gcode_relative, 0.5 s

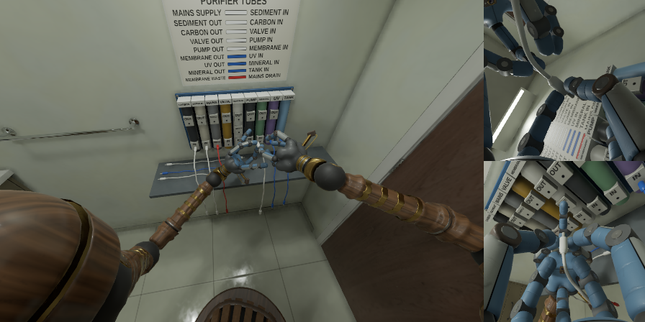R 666 51 1154, 67 69 -25, -24 -12 -96, 39, tips 0 -29 179, 29 0 179, 0 29 179, -30 0 179. L 694 110 1121, 37 -67 64, 31 -56 -77, 7, tips 0 13 179, 129 0 171, 0 -14 179, -116 0 177. Base. Head 15 44. Camera 115 21 1586, 69 19 -70, 26 -97 0

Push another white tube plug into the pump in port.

T1 G91 G1 X5.9 Y33.6 Z-22.1 A0.6 B-0.7 C-0.9 S21.4
T1 M100 (thumb) 0.0 6.6 -3.0
T1 M100 (index) -10.1 0.0 -4.5
T1 M100 (middle) 0.0 -10.1 -4.5
T1 M100 (ring) 9.8 0.0 -4.3
T2 G91 G1 X0.0 Y0.0 Z0.0 A0.0 B0.0 C0.0 S0.0
